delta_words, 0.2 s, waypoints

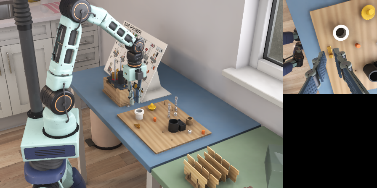R -25 867 1543, 0 100 1, 85 -1 53, 21. Base. Camera 1001, 0 48 88, 100 -1 0

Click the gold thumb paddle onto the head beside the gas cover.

R right 12 down 31 near 32 tipaway 0
